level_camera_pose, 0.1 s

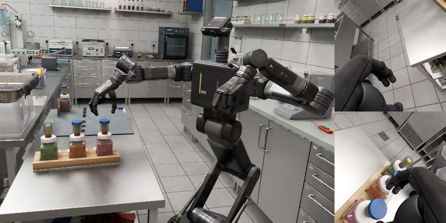R -253 350 1237, 0 100 1, -87 0 -49, 59, tips 15 9 124, 24 83 125, 7 83 125, -10 40 66, -21 40 59. L 222 282 1052, 0 100 -1, 88 0 48, 37, tips 15 -21 125, 24 -73 125, 7 -73 125, -10 -40 66, -21 -39 59. Base. Camera 585, 1 26 96, 100 -5 0
R437588559500600501413500451059t500500500i500500500m500500500r500500500l500500500 L556571513500600499588500548037t500500500i500500500m500500500r500500500l500500500 B500500500

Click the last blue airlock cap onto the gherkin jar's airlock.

R437587559500600501413500451058l500500501 L555571513500600499588500548037m500500499l501500500
